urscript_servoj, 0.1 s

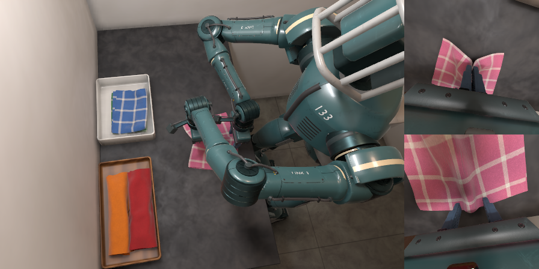R joints 70 27 -103 130 59 -86 106, 261 -61 15, 5 0 -100, 1 -100 0, 50. L joints 101 -1 -117 87 -74 64 81, 401 -62 71, -5 0 -100, 0 -100 0, 4. Torso joints 325. Camera 511 372 1063, -12 -40 -91, -99 15 6
servoj([1.2193, 0.4740, -1.8004, 2.2648, 1.0298, -1.4978, 1.8420]) # right
rq_move(138) # right
servoj([1.7550, -0.0209, -2.0462, 1.5179, -1.2850, 1.1161, 1.4141]) # left
rq_move(246) # left
set_torso([0.325])

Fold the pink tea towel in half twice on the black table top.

servoj([1.2151, 0.4736, -1.8058, 2.2602, 1.0230, -1.4946, 1.8411]) # right
rq_move(143) # right
servoj([1.7554, -0.0204, -2.0454, 1.5173, -1.2841, 1.1169, 1.4130]) # left
rq_move(255) # left
